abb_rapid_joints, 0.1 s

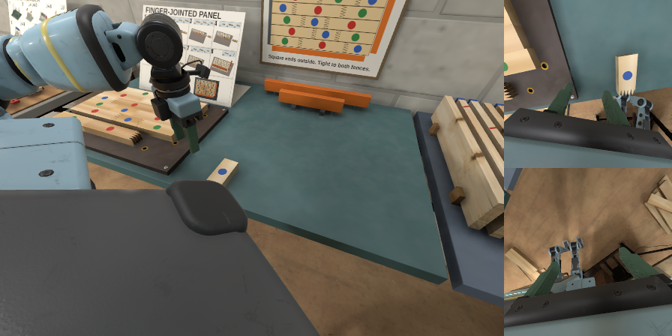R joints 39 130 33 119 144 -98 43, 305 -306 1158, 0 0 -100, 0 -100 0, 110. L joints 107 113 -65 130 101 -96 29, 277 499 935, 0 1 -100, 17 -99 -1, 55. Torso joints 339. Base. Head 57 44. Camera 181 69 1243, 39 61 -69, 84 -54 0
T_ROB_R: MoveAbsJ [38.8,129.9,32.6,118.8,144.5,-98.3,42.8], vmax, fine, tool0;
T_ROB_R: g_MoveTo 110.0;
T_ROB_L: MoveAbsJ [107.4,112.7,-64.9,130.2,101.2,-95.5,29.1], vmax, fine, tool0;
T_ROB_L: g_MoveTo 55.3;
Set_torso [338.6];
Set_base [0.0,0.0,0.0];
Set_head [57.2,43.8];

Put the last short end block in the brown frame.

T_ROB_L: MoveAbsJ [104.8,104.9,-61.4,132.5,101.4,-96.0,50.6], vmax, fine, tool0;
